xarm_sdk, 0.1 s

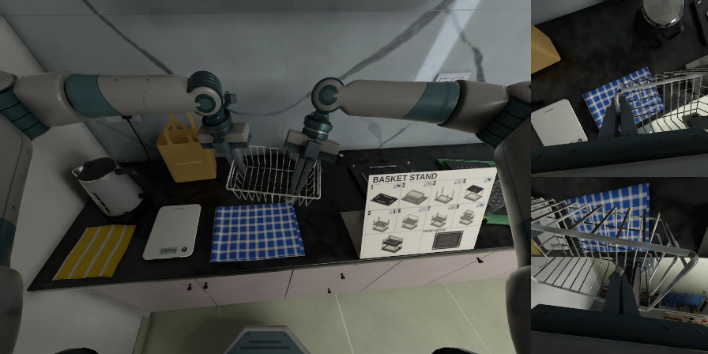R 472 -81 1112, -38 25 -89, -20 -96 -18, 3. L 575 78 1108, 13 -18 -98, -17 -97 15, 5. Base. Head 0 46. Camera 137 -2 1529, 69 0 -72, 0 -100 0
right.set_servo_cartesian([472.1, -80.7, 1111.9, -168.4, 24.5, -6.7])
right.set_gripper_position(18)
left.set_servo_cartesian([575.1, 78.3, 1108.2, 171.1, -9.1, -8.8])
left.set_gripper_position(36)
base.move(0.0, 0.0, 0.0)
head.move(-0.1, 45.9)

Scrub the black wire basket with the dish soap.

right.set_servo_cartesian([480.2, -19.6, 1115.6, -159.6, 24.4, -6.5])
right.set_gripper_position(0)
left.set_servo_cartesian([576.2, 79.8, 1108.3, 170.5, -9.0, -8.4])
left.set_gripper_position(0)
base.move(0.0, -0.1, 0.0)
head.move(-0.2, 45.9)
